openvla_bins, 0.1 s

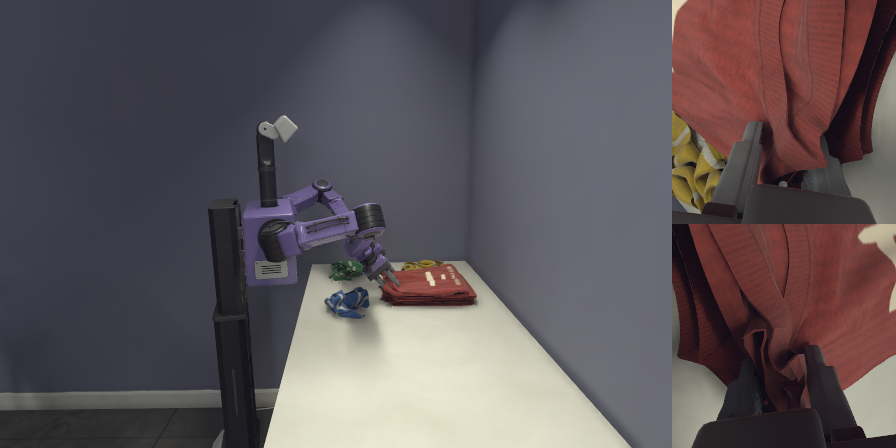R 214 236 1686, 66 74 14, 75 -64 -15, 32. L 218 202 1845, 65 74 14, -76 64 16, 32. Base. Camera 1456, -3 -98 -21

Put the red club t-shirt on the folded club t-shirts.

121 126 128 127 127 132 87 121 126 128 128 127 132 88 128 128 128
